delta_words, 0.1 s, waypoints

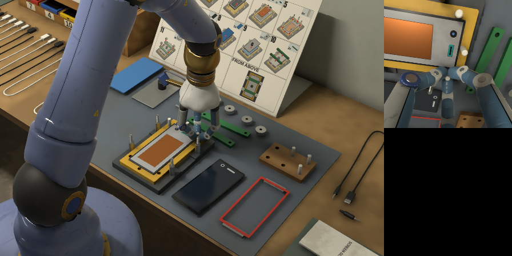R 30 818 939, -2 100 0, 86 2 51, 4, tips 0 -9 146, 7 4 147, -10 5 147. Base. Camera 865, 1 65 76, 100 -2 0

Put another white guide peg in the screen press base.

R right 0 tipaway 0 open 16t500492500i508505500m494504500 B500500499
